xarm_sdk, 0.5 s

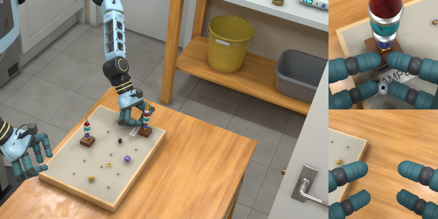R 521 -303 1121, 66 24 -71, 34 -94 0, 27, tips 19 -22 109, 19 22 109, -19 22 109, -19 -22 109. L 581 136 923, 64 -30 -71, -42 -91 0, 5, tips 19 11 108, 19 -10 107, -19 -13 109, -19 13 108. Base. Camera 1072 -954 2086, -27 70 -67, 90 42 8
right.set_servo_cartesian([521.2, -302.8, 1121.1, 179.9, -44.9, 20.0])
right.set_gripper_position(209)
right.move_thumb(18.6, -22.0, 109.0)
right.move_index(18.6, 21.7, 109.0)
right.move_middle(-18.6, 22.4, 108.9)
right.move_ring(-18.6, -22.0, 108.7)
left.set_servo_cartesian([580.8, 135.7, 923.0, -179.8, -45.0, -25.1])
left.set_gripper_position(34)
left.move_thumb(18.6, 10.6, 108.3)
left.move_index(18.6, -10.1, 107.4)
left.move_middle(-18.6, -12.8, 108.8)
left.move_ring(-18.6, 13.1, 108.3)
base.move(0.0, 0.0, 0.0)

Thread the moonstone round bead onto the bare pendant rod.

right.set_servo_cartesian([521.0, -302.8, 1121.3, 180.0, -44.9, 20.0])
right.set_gripper_position(210)
right.move_thumb(18.6, -21.8, 108.8)
right.move_index(18.6, 21.8, 109.0)
right.move_middle(-18.6, 22.1, 108.8)
right.move_ring(-18.6, -22.0, 108.6)
left.set_servo_cartesian([575.7, 137.8, 937.1, -179.9, -45.1, -25.1])
left.set_gripper_position(33)
left.move_thumb(18.6, 10.4, 108.3)
left.move_index(18.6, -10.1, 107.2)
left.move_middle(-18.6, -9.9, 107.2)
left.move_ring(-18.6, 11.2, 107.6)
base.move(0.0, 0.1, 0.0)
